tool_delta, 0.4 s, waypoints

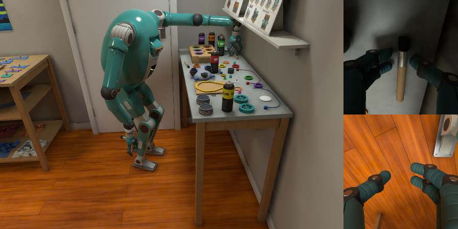R -324 1107 1361, -1 100 -1, 31 1 95, 30, tips 0 -24 145, 12 23 147, -12 23 147. L 466 598 1905, 0 100 0, 100 0 3, 26, tips 0 22 145, 12 -21 146, -12 -21 146. Base. Camera 1435, -2 51 86, 100 4 0

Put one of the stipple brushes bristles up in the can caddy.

R501500500499499501499t500500500i500500500m500500500 L500500500500500500489t500495500i500507500m500506500 B500500500
